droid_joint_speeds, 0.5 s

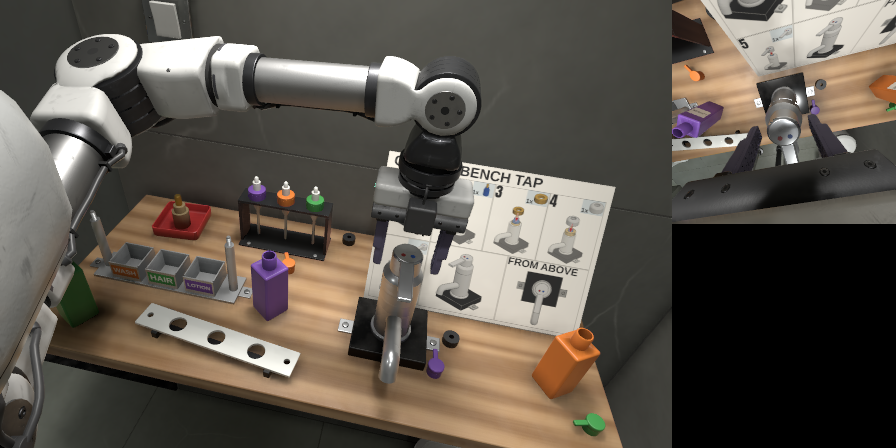R joints -16 107 81 105 72 94 87, 611 -295 169, 1 0 -100, 4 -100 0, 65. Torso joints 550. Base. Camera 169 -269 557, 77 13 -62, 22 -97 8

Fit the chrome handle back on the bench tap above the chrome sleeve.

[0.01, 0.17, -0.21, -0.05, -0.22, 0.16, -0.06, 0.41, 0.000, 0.000, 0.000, 0.000]
